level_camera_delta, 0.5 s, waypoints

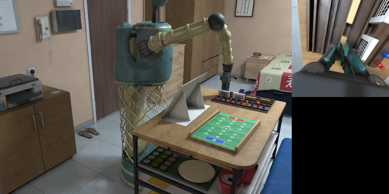R 658 704 2054, 0 100 0, -58 0 -81, 13. Base. Camera 749, 0 34 94, 100 1 0

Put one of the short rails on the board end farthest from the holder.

R490431442500501500487 B500500500
